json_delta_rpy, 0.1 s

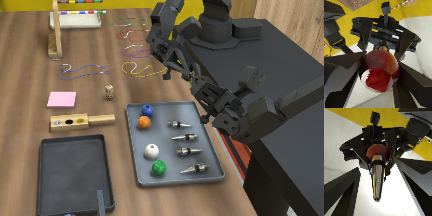R 346 18 191, -17 98 1, -74 -12 -66, 44. L 337 50 191, 5 -100 -1, 76 3 65, 30. Camera 699 801 694, -27 -77 -58, -95 30 6

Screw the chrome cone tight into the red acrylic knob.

{"right": {"position": {"x": 0.0, "y": -0.1, "z": -0.3}, "grip": 0.38}, "left": {"grip": 0.39}}
